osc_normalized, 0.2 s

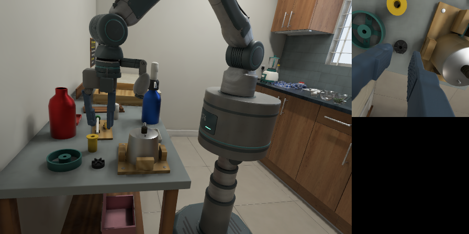R 610 213 947, 0 -1 -100, -100 10 0, 28. Base. Camera 633 806 1171, -35 -89 -31, -94 33 12

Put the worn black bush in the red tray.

[-0.260, 0.022, 0.115, 0.007, -0.002, -0.008, 0.37, 0.000, 0.000, 0.000]
